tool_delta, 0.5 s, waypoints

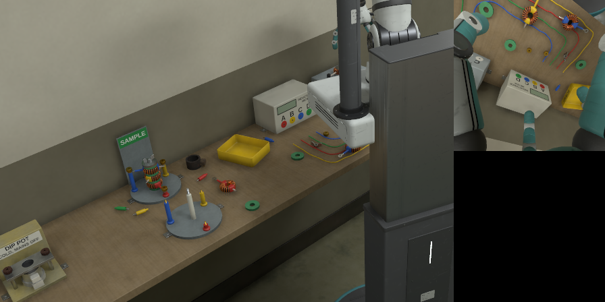R 367 738 1850, 0 100 0, -98 0 -20, 144, tips 0 -80 147, 113 -37 129, 47 65 147, -47 65 147, -113 -37 129. Base. Camera 1078, -7 51 86, 99 14 0

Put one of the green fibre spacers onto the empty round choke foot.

R466451566500500547467t500513500i500500500m488484500r512484500l500500500 B500500500
